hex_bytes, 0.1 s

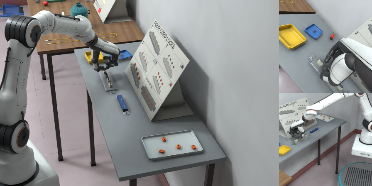R -147 1041 1793, 0 100 -1, 82 1 57, 0, tips 24 51 154, 26 82 157, 9 62 97, -14 58 87, -31 57 79. Base. Camera 1077, 1 55 84, 100 -1 0

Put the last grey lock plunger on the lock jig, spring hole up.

80F8037FE8048016D7FFE800800800800800800800800800800800800800800800800800800
